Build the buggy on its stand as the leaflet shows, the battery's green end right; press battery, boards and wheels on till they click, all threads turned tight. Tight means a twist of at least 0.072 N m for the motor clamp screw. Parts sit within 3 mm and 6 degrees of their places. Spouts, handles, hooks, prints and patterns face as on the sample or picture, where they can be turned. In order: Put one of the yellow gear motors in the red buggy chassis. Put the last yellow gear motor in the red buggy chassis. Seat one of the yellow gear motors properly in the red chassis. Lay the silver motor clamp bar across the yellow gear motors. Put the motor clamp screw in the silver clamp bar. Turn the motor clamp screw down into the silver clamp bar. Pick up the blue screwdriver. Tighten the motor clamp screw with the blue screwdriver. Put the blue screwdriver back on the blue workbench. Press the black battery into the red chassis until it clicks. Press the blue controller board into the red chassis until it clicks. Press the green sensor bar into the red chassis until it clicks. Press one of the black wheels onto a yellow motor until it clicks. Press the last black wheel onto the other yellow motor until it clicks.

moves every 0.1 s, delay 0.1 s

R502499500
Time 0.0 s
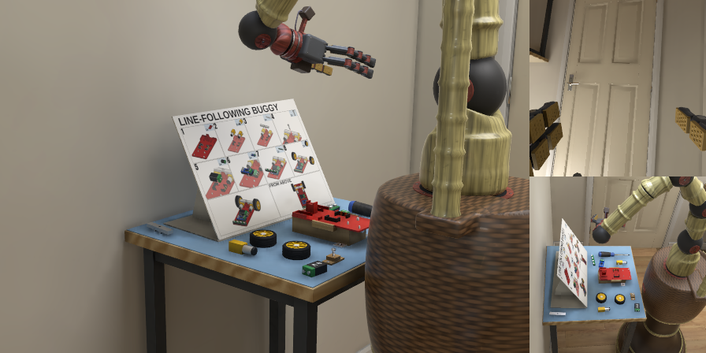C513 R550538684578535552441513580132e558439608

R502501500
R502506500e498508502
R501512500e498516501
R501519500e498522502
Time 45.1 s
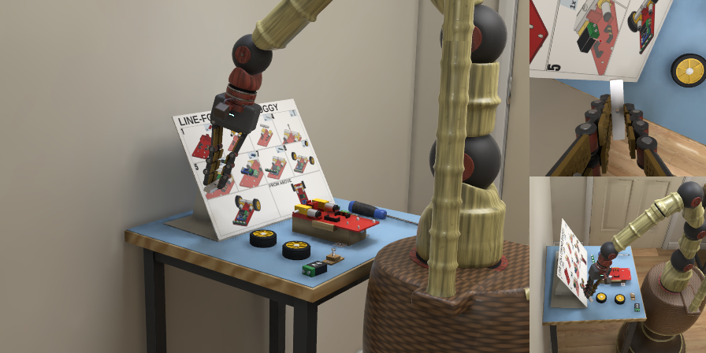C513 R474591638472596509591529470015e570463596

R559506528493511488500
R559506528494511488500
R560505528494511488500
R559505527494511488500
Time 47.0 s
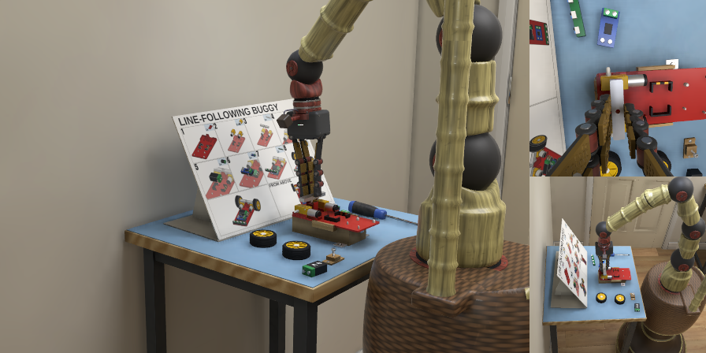C513 R527604664508600494576490436015e573465609

R501504500
R501504499
R501504499
R501498500
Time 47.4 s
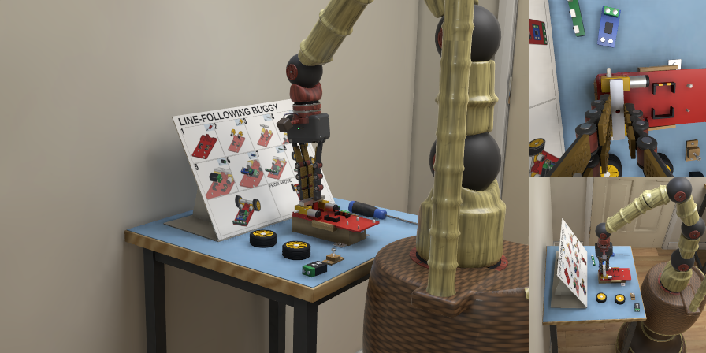C513 R527606664508600494576490436015e572465610

hold
hold
hold
hold
hold
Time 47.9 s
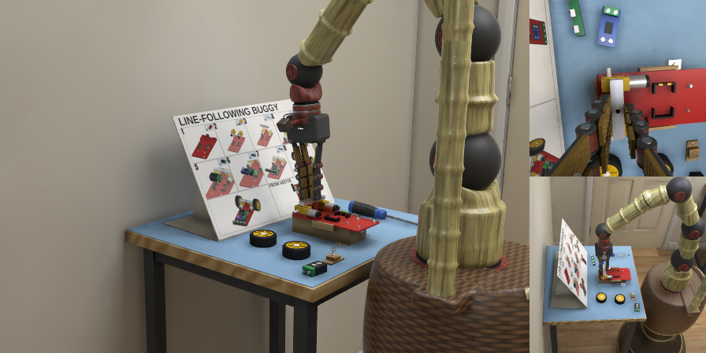C513 R527606664508600494576490436015e572465610

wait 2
R501499499
R502499499
R502499499
hold
R500499500
hold
R500499501
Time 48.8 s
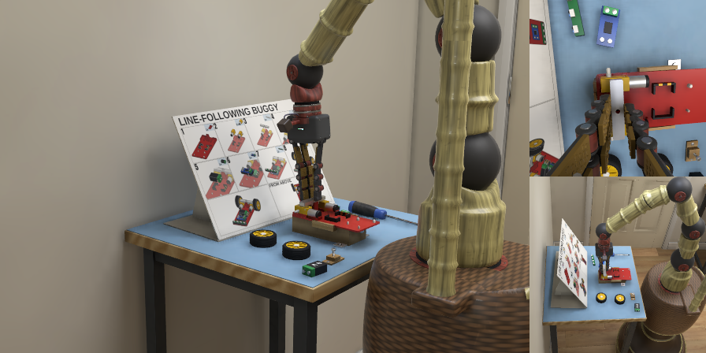C513 R528606664508600494576490436015e572465610

R501499500
R501500499
R501501499
R501502500
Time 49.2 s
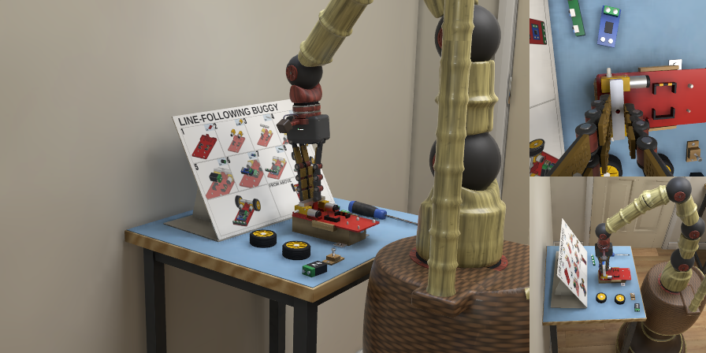C513 R527606664508600494576490436015e572465610

hold
R501499500
hold
hold
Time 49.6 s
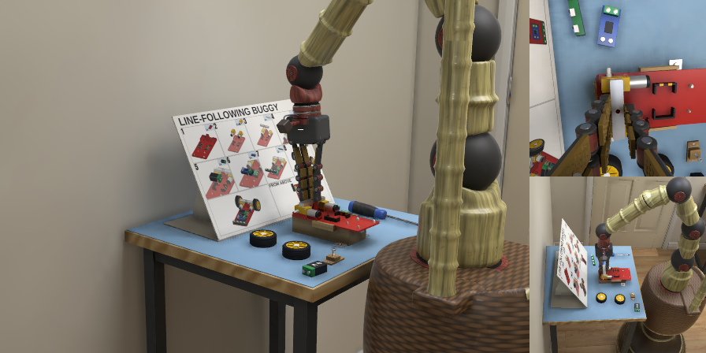C513 R527606664508600494576490436015e572465610

hold
hold
hold
R501499499500500500510
R501499499500500500508
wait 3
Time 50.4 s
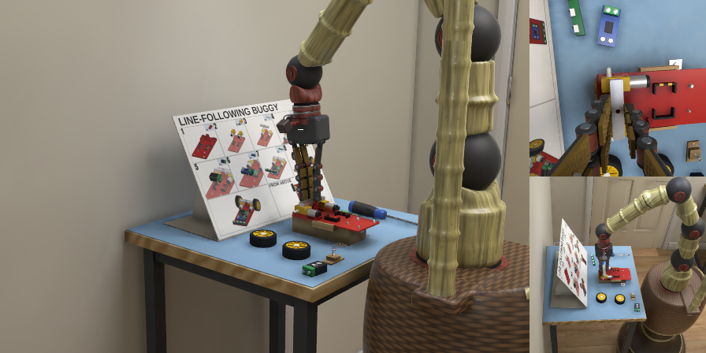C513 R527606664508600494576490436016e572465610

R501499500
hold
hold
R501497500
R501493500
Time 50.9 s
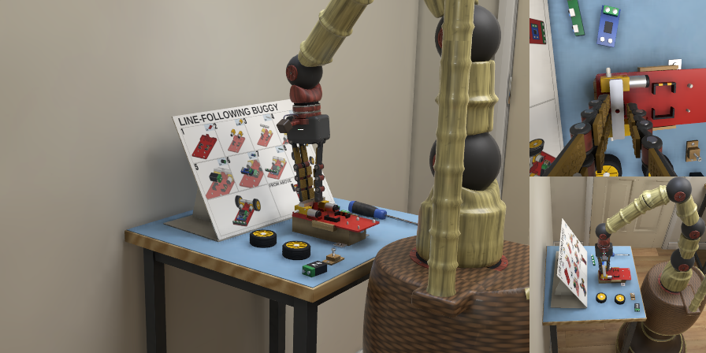C513 R527606664508600494576490436023e572465610

R502488497500499501500
R502484491501496502500
R504484480503490504500
R505487469504484506500
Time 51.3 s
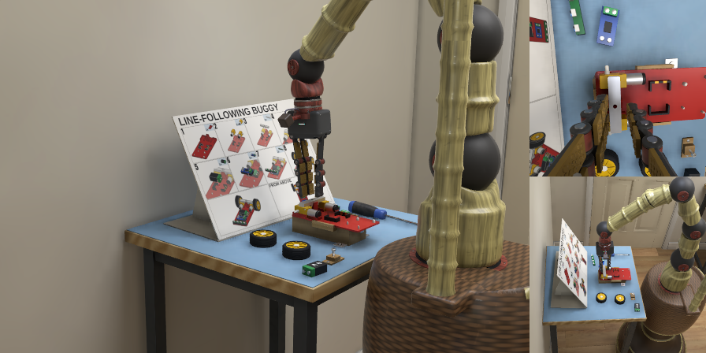C513 R528602662507600495578491438023e575464606

R507494456505477507500
R508500447506471507500
R509504442505469505500
R510506442502470502500
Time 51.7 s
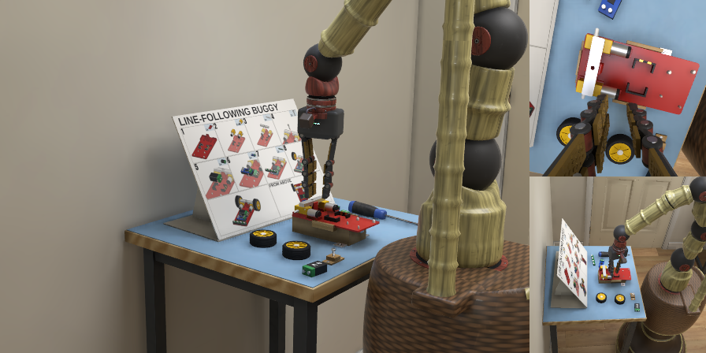C513 R530600644497600503594504466023e589460589

R510507445499473498500
R509508451496476496500
R507509461495482496500
R505510472496489497500
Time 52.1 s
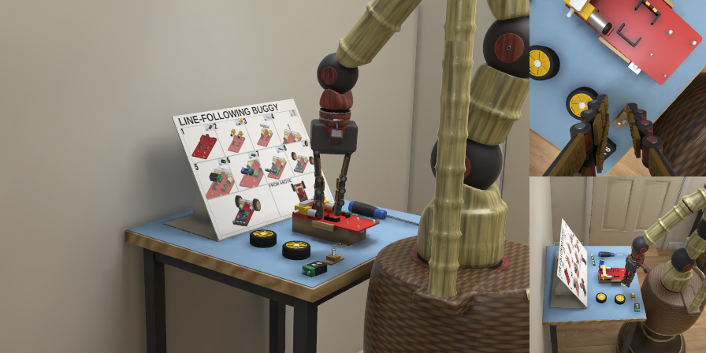C513 R534603621497600504600503506023e600461581

R503509485497494498500
R502507494
R501503499
hold
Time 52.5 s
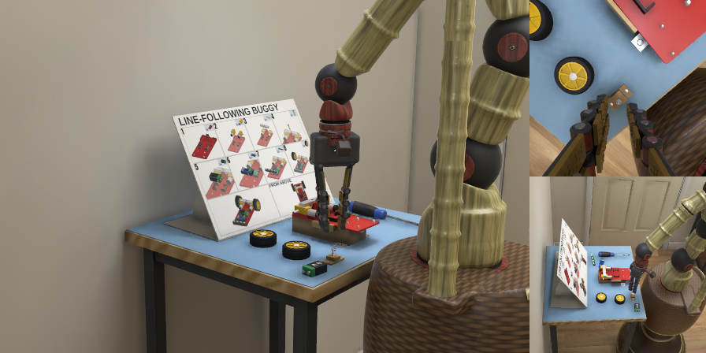C513 R535607613500600500598500518023e599461582

R502499500
hold
hold
hold
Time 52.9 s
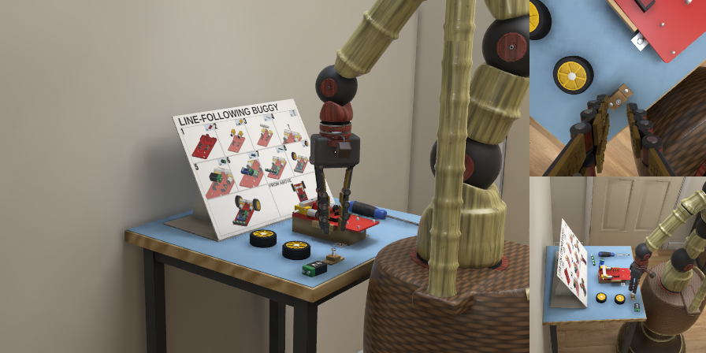C513 R535608613500600500598500517023e598461582

R501502500
R501506501e494502502
R502512502
R502516502
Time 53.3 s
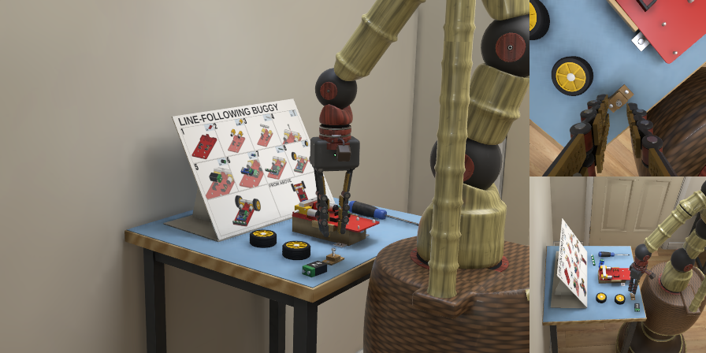C513 R535610613500600500598500517023e597461583

R501517502
R501516501
R501511500
R502506499
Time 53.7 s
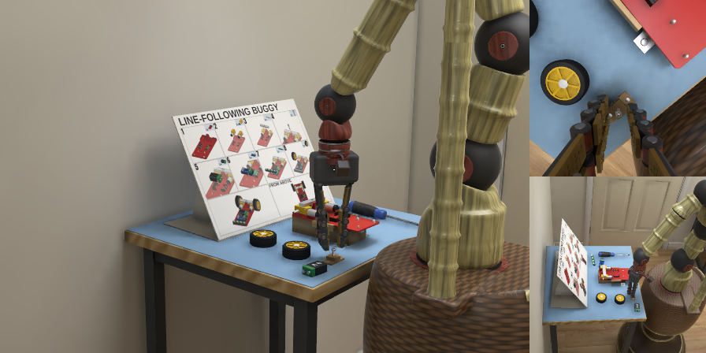C513 R535618614501600500599499517023e589463587

R502502500
hold
hold
R501499500500500501477
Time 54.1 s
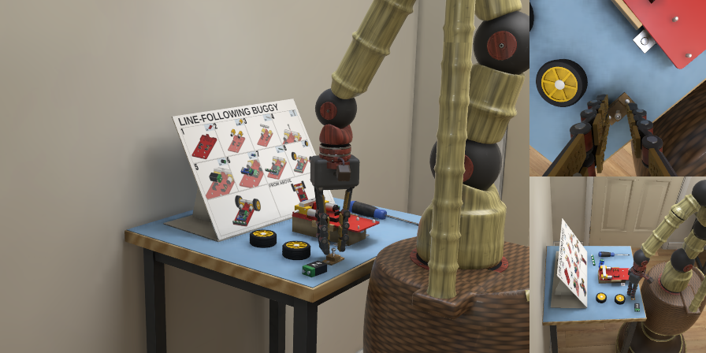C513 R536619614500600500598500517023e587463588

hold
hold
hold
hold
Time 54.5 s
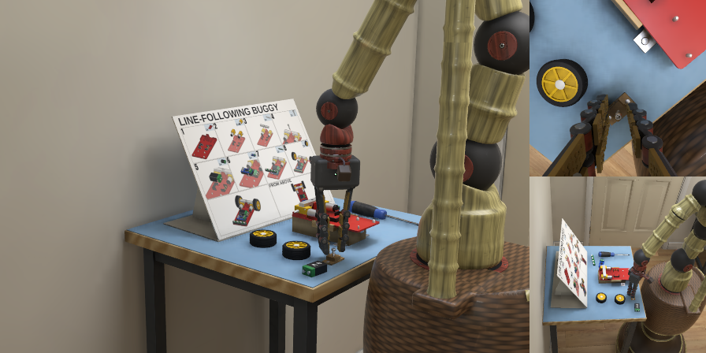C513 R536619614500600500599500517023e588463588

hold
hold
hold
hold
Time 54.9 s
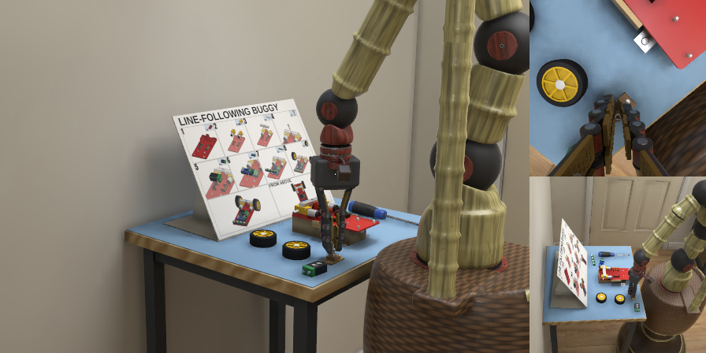C513 R536619614500600500598500517008e588463588

hold
hold
hold
R501495500
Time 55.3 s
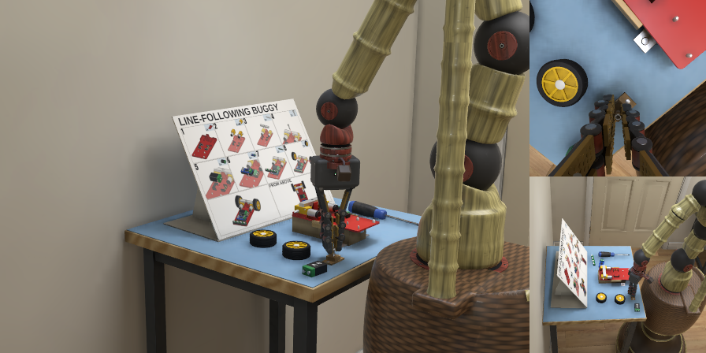C513 R536619614500600500598500517008e588463588

R501490501e509500495
R500484505501499500500
R499479512501499501500
R497476525502498503500
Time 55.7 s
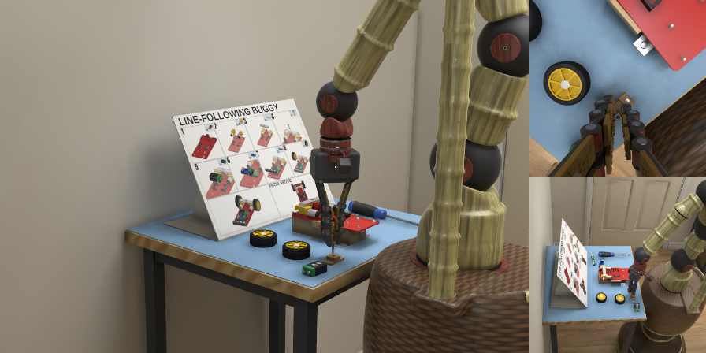C513 R535614615499600501598501518008e592463586

R494475538504497504500
R492475549506496504500
R492476556506494504500
R492478559504492501500
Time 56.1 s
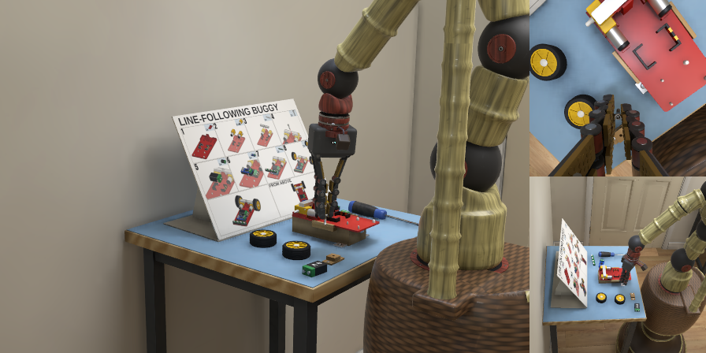C513 R532604632493600505597506524008e596462583

R492480559501491498500
R492485555498491496500
R494491548496493494500
R496499535497495495500
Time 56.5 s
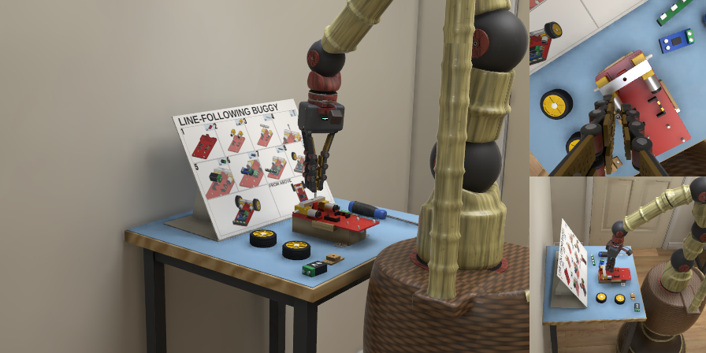C513 R528597656495600503593504536008e587462592

R498505522498497497500
R500508509
R501507502
Re498509501
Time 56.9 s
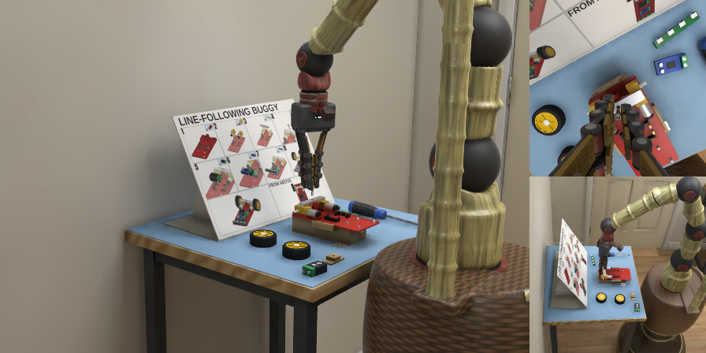C513 R527600665499600499592501539008e579464602

R500501499
R500499500
R501499500
R501499500
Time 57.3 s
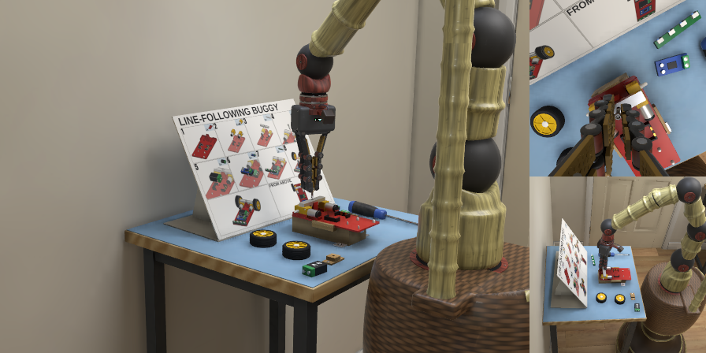C513 R527600665499600500592501539008e579465603

R501500500
R501501500
R501503499
R501504499
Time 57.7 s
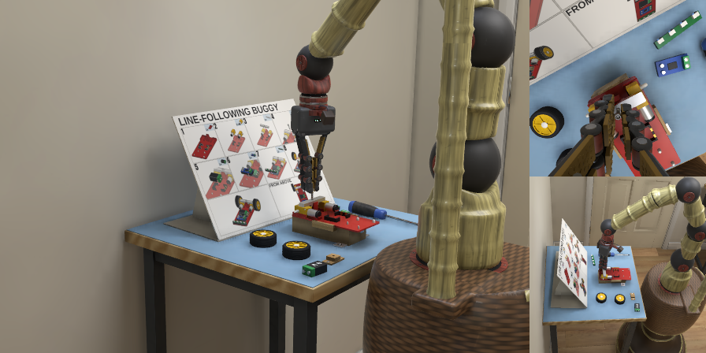C513 R527601665499600500592501539008e579465603

R501504500
R501504500
R502504499
R502504499
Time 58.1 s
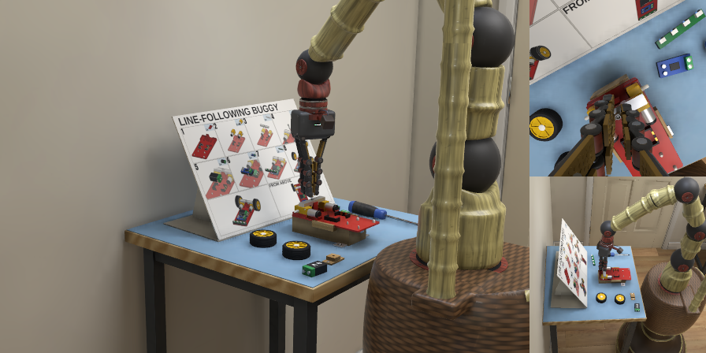C513 R527603665499600500592501539008e578465604

R501504500
R501505500
R501505500
R501499500
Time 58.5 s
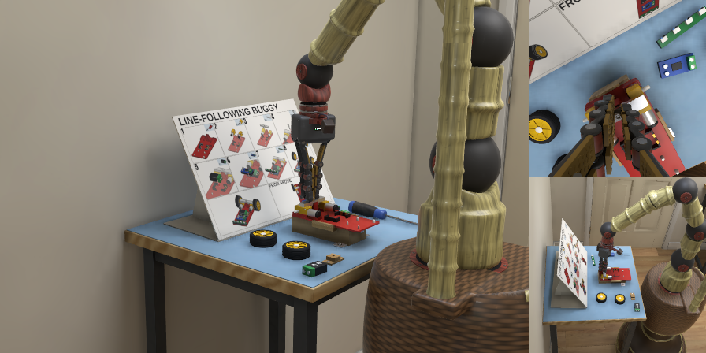C513 R527606665499600500592501539008e577466605

hold
hold
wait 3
R502499500500524499500
R503499500500549499500
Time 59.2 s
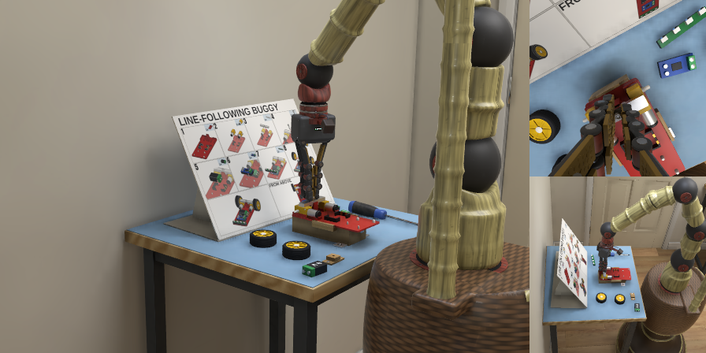C513 R527606665499600500592501539008e577466605

R504499500500558499500
R504499499501558500500
R504499499501558499500
R503499498500558499500
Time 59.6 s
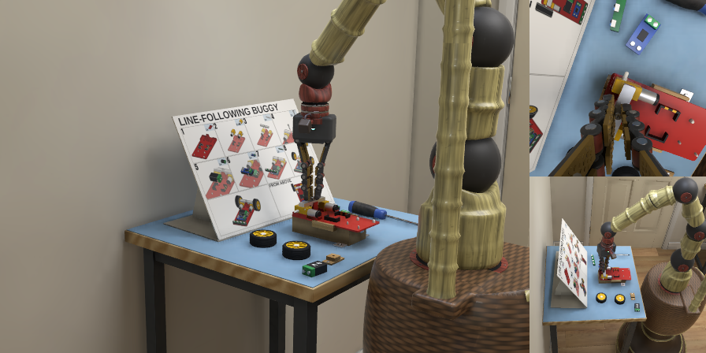C513 R528606665500600500593500462008e577466605

R503499498500558500500
R502499497500558500500
R502499497500559500500
R501499497500559500500
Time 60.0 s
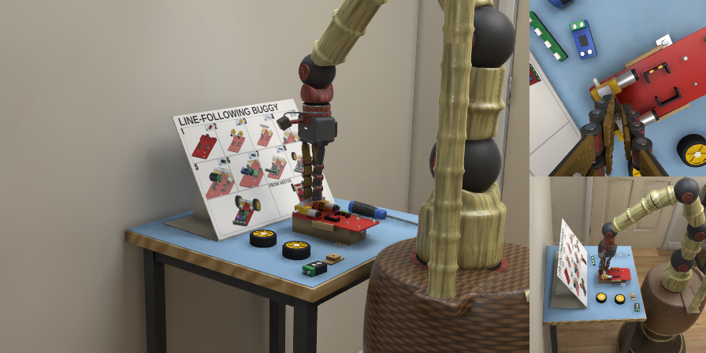C513 R529606664500600500531500405008e578466604

R500499497500558500500
R500499497500554500510
R500499498500534500507
R501499499500512500500
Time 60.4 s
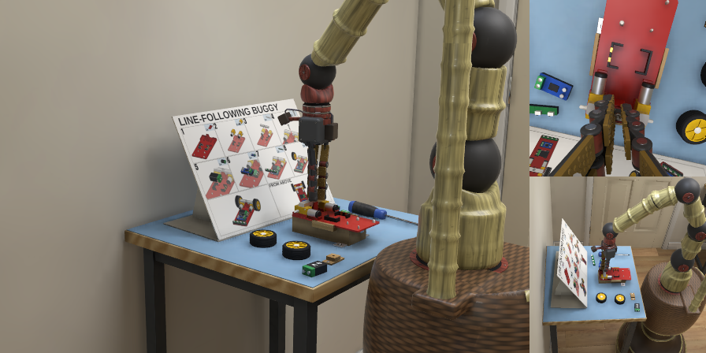C513 R529606662500600500449500414008e578466603

R501499500500502500500
hold
hold
R501499500500496500500
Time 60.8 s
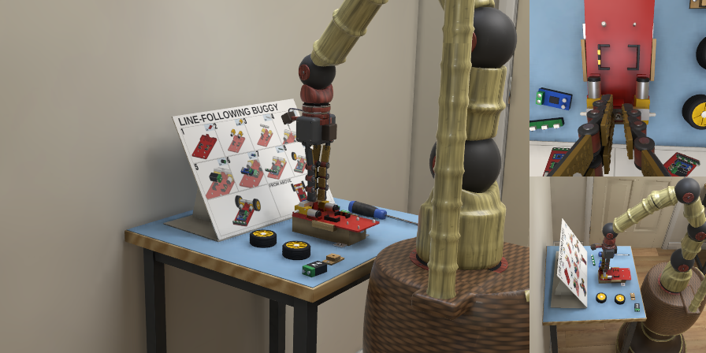C513 R529606662500600500440500420014e578466603

R502498501500475500500
R502498502500452500500
R502498503500442500500
R501498503500441500500
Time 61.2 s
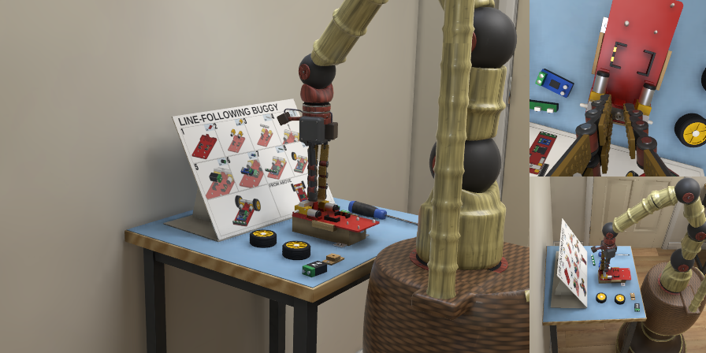C513 R529606663500600500472500404015e578466603

R500498502500440500500
R500498502500440500500
R499499502500440500500
R499499502499440500500
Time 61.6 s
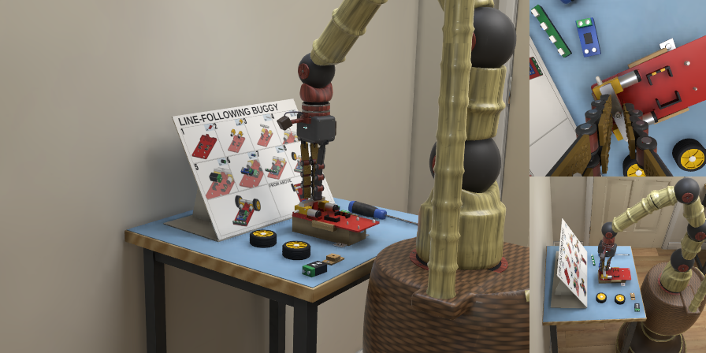C513 R529605664500600500557500418015e578466604

R498499501499440500500
R497498501500440501500
R498498500500440501500
R498498499500440500500
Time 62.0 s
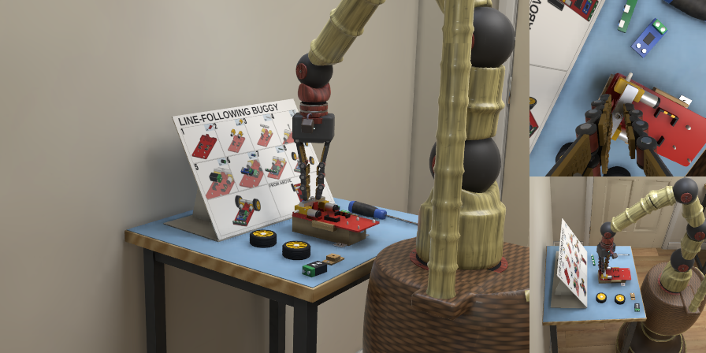C513 R528605665500600500600500494015e577466605

R498499498500440500500
R498499498500440500500
R499499497500440500500
R500498497500440500500
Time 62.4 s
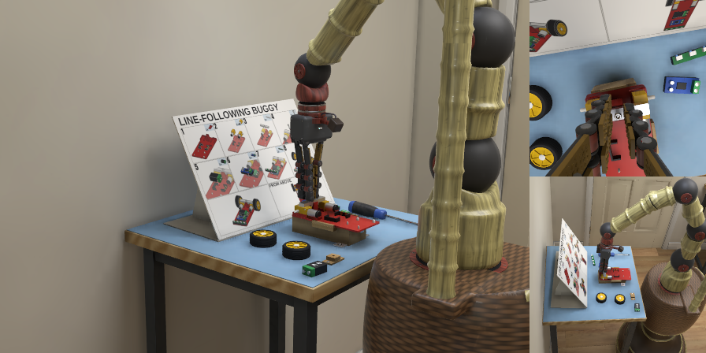C513 R526605664500600500567500574015e577466605

R501499497499440500500
R501499497499441500500
R501499497500441501500
R502498496500440501500
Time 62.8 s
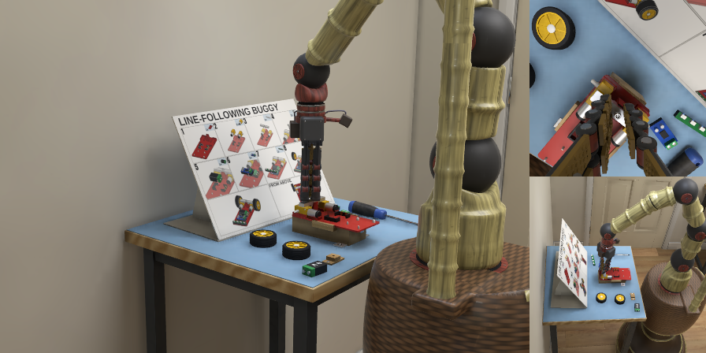C513 R526605663501600500484500599015e577466604

R503498497500440500500
R503498498500440500500
R504499498500440500500
R504499499500440500500
